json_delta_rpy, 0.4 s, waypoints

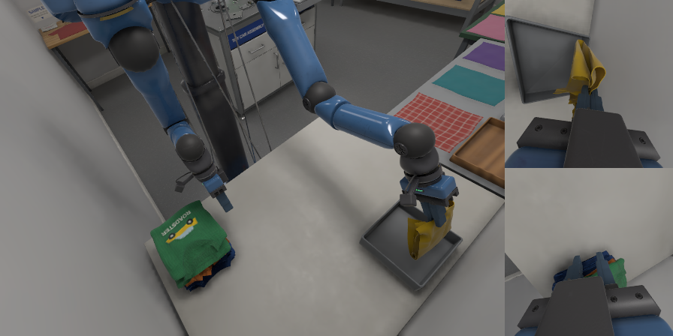R 335 -241 131, 38 0 -93, 92 -10 38, 28. L 770 113 188, 56 0 -83, 83 -1 56, 5. Base. Camera 760 -329 796, -56 28 -78, 61 77 -16

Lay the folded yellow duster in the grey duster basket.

{"right": {"position": {"x": -0.2, "y": 0.0, "z": 0.1}}, "left": {"position": {"x": 10.8, "y": -0.6, "z": -22.5}, "rotation": {"roll": -0.1, "pitch": -0.4, "yaw": 0.0}, "grip": 0.07}, "base": {"forward": 0.1, "left": 0.0, "turn_left": 0.0}}
